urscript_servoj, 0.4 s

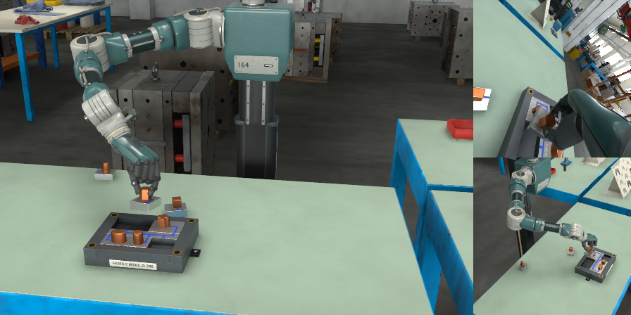R joints 74 57 -88 87 113 -46 -63, 579 -188 133, 17 3 -99, 24 97 7, 9, tips 16 31 124, 15 64 125, 7 45 63, -10 42 56, -22 42 51. Torso joints 746. Base. Camera 1720 230 698, -92 -15 -37, -17 99 1
servoj([1.2939, 0.9933, -1.5386, 1.5225, 1.9699, -0.8059, -1.1005])
rq_move(232)
set_thumb([0.016, 0.031, 0.124])
set_index([0.015, 0.064, 0.125])
set_middle([0.007, 0.045, 0.063])
set_ring([-0.010, 0.042, 0.056])
set_little([-0.022, 0.042, 0.051])
set_torso([0.746])
set_base([0.000, 0.000, 0.0000])

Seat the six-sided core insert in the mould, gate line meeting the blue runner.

servoj([1.2287, 0.9334, -1.4242, 1.2151, 2.1680, -1.1170, -1.6266])
rq_move(255)
set_thumb([0.020, 0.068, 0.105])
set_index([0.023, 0.026, 0.104])
set_ring([-0.010, 0.042, 0.057])
set_base([0.000, 0.000, -0.0001])
